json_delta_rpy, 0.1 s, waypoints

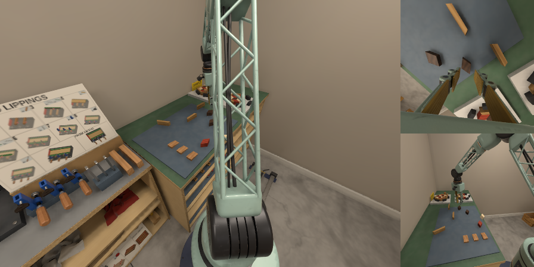R 532 -630 106, -6 -9 -99, 71 -70 2, 47. Base. Head -52 41. Camera 32 144 600, 47 -59 -66, -79 -62 0

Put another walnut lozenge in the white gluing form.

{"arm": {"position": {"x": 2.2, "y": 8.9, "z": -6.0}, "rotation": {"roll": 1.2, "pitch": 0.0, "yaw": 0.0}}, "base": {"forward": 0.0, "left": 0.3, "turn_left": 0.0}, "head": {"pan": 0.7, "tilt": 0.4}}
